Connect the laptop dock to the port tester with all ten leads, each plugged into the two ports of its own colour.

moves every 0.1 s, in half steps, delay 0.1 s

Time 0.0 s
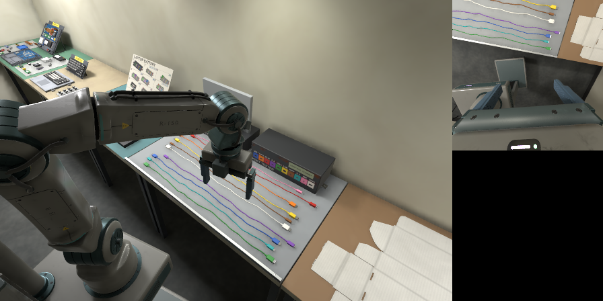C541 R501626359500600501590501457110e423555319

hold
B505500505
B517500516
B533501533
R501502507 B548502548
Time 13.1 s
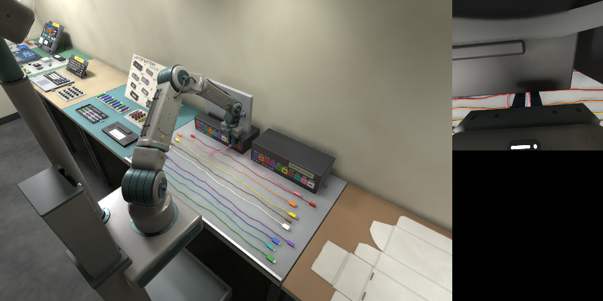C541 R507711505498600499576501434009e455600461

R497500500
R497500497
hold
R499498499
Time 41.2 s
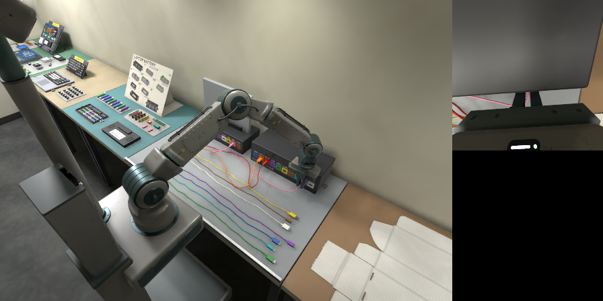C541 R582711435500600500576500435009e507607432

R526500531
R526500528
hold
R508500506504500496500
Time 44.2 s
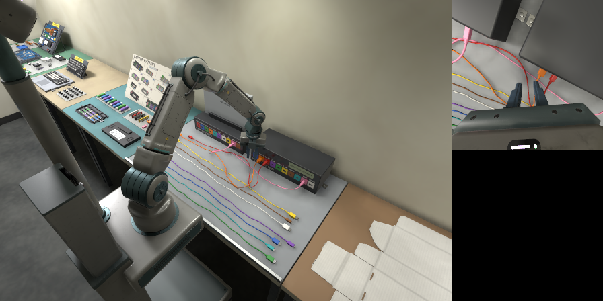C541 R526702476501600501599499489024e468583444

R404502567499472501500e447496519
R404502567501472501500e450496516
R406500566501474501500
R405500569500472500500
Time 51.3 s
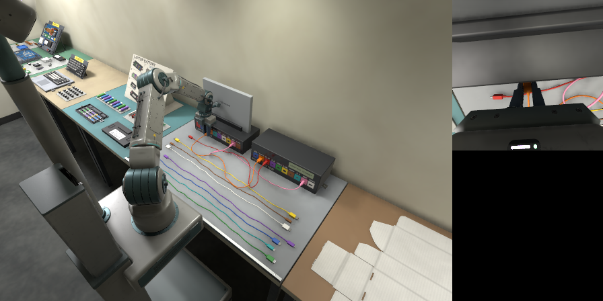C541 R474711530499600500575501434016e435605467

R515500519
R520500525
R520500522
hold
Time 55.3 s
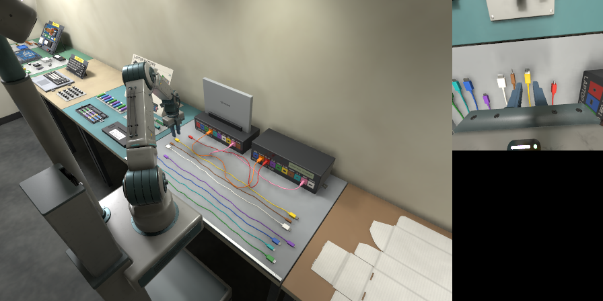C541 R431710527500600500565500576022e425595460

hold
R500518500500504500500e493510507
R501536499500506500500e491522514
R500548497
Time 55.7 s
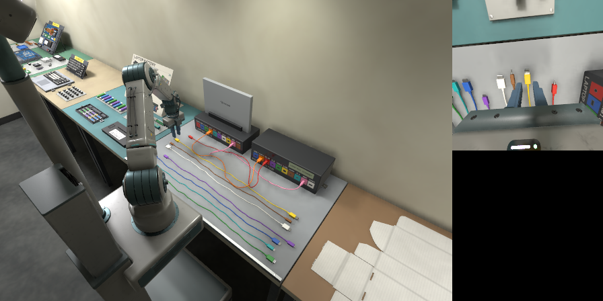C541 R431713527500600500567500574022e424597461

R500548500
R499536499
R500522500
R501508499
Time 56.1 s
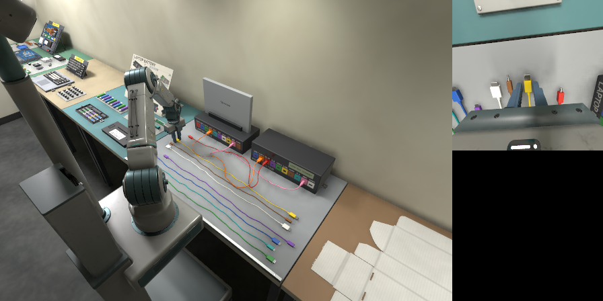C541 R431721527500600500567500574022e424602464

hold
R500502500
R500502500500500500478
hold
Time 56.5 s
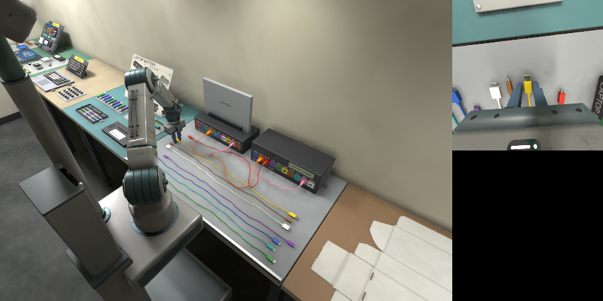C541 R431721527500600500567500574014e424602464

hold
hold
R501498501500502500500
R501476501500508500500
R503450500500516500500
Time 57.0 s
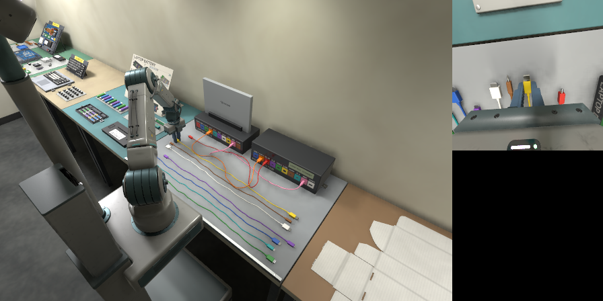C541 R431720527500600500569500572014e424601463

R509432495500526500500
R519434491500534500500
R536444486500538500500
R547454481500540500500
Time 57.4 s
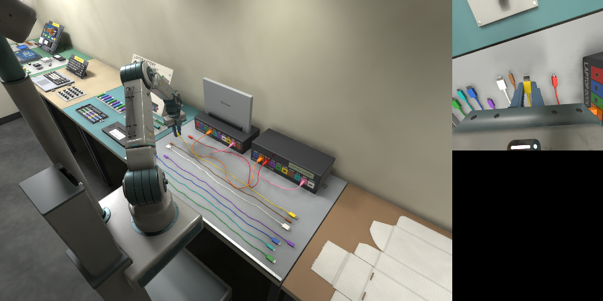C541 R435707526500600501583500556014e424593458

R559470475500540500500
R563482474500540500500e512484489
R568492473499540499500
R568496473499540499500
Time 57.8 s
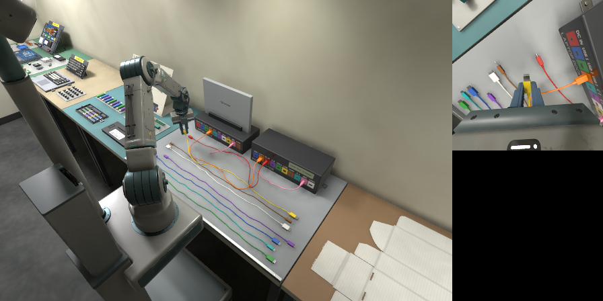C541 R447703520500600500595500530014e427589455

R568500473500540500500
R568500473500540500500
R568500473500540500500
R566500471500540500500
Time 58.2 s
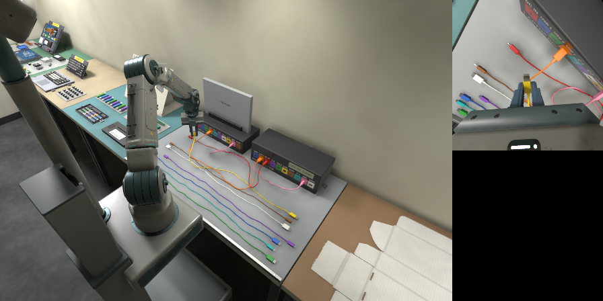C541 R461702515500600500600500502014e432588455

R568500473500540500500
R568498473500540500500
R568500473500540500500
R568500473500538500500e518504505
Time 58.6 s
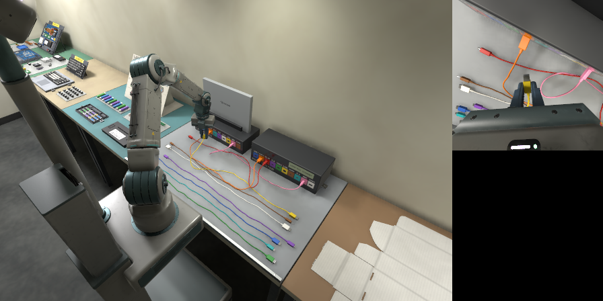C541 R475702510500600500597500474014e437587455

R566502474499538499500e518508508
R565506476499540499500e522510509
R566518480500540500500e528518512
R563528485500538500500
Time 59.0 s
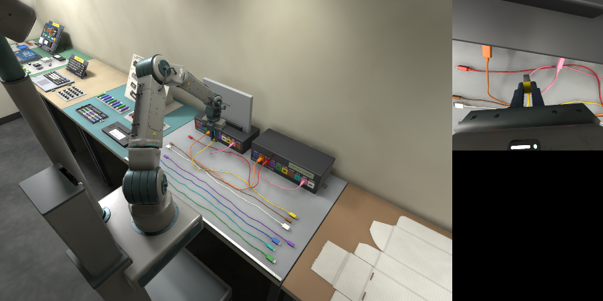C541 R488704505500600500585500448014e442589457

R548538496501530499500
R531540504501522499500
R518528508
R510510507500504500500
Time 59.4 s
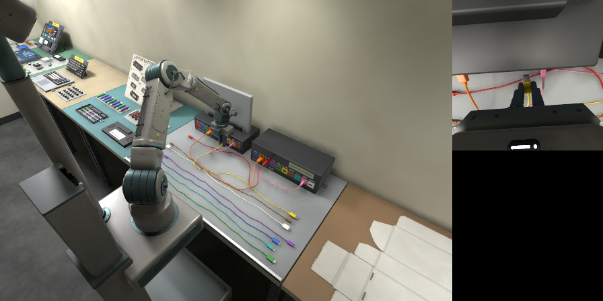C541 R496711505500600500576500435014e446596461

R504500504
hold
hold
hold
R504500504
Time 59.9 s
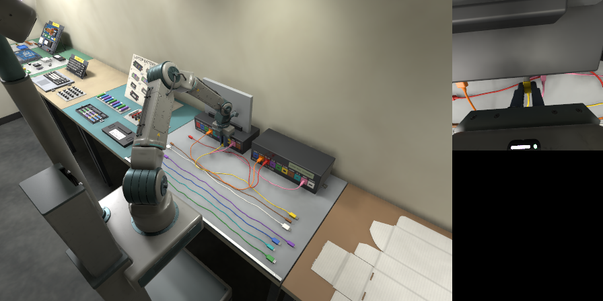C541 R497711506500600500575500434014e447596461

R510502510500502503500
R511502512
R512500513
R518498522
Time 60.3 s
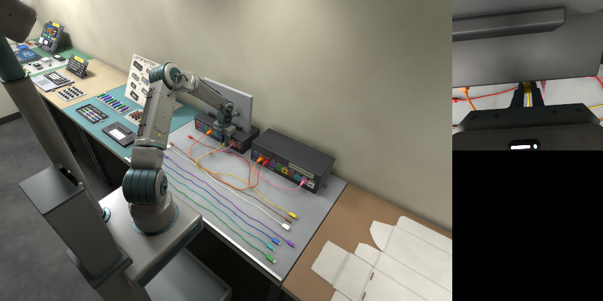C541 R498712508499600500575501434014e448598462

R526500528
R524500526
hold
R507500507
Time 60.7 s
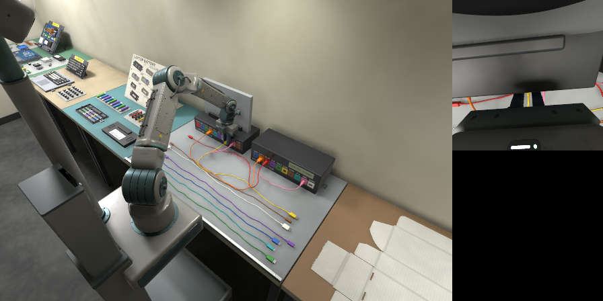C541 R500711510497600498575501434014e451601463

R500500497
R499500496
hold
hold
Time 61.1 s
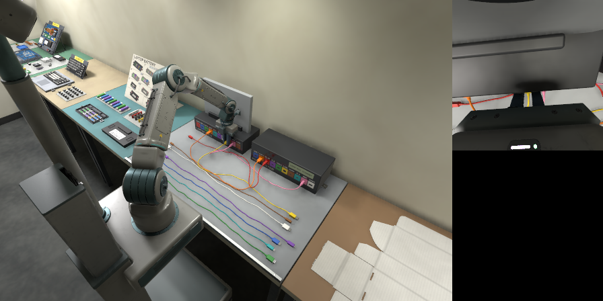C541 R500711510499600500575501434014e450600463

R500500497500500500510
R499500499500500500506
hold
hold
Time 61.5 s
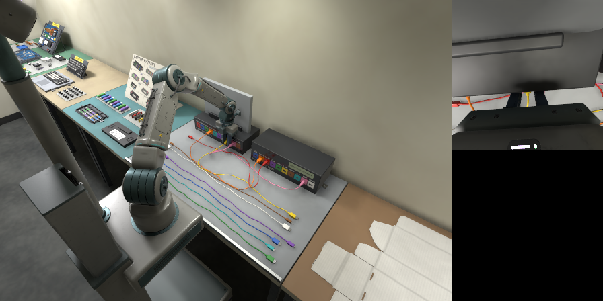C541 R500712510499600501575501434020e450600463

R499496499
R497478494500496500500
R492458494500488500500
R482452501500476500500
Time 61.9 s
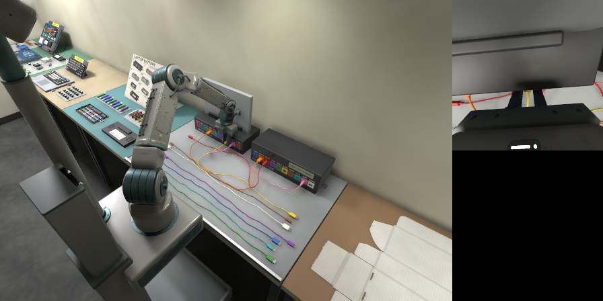C541 R500709510499600500576501435020e449596461

R469460507500466500500
R458476517500462500500e476484492
R452488522500462500500
R450498525500462500500
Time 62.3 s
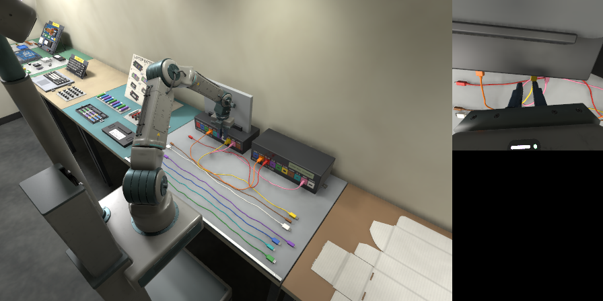C541 R493702512499600500589501455020e445592458

R451500526500460500500
R452500525500460500500
R451502526500462500500
R451502526500462500500
